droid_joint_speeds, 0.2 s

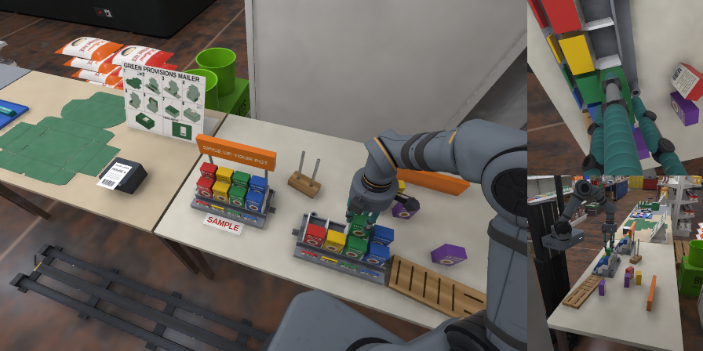R joints 39 -89 26 112 -23 55 -92, 413 124 170, 4 -13 -99, 72 69 -6, 42. Torso joints 792. Base. Camera 3 207 816, 50 31 -81, 52 -85 0

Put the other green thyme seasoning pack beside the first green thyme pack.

[0.10, -0.02, 0.04, 0.06, 0.13, -0.22, -0.04, 0.70, 0.000, 0.000, 0.000, 0.00]
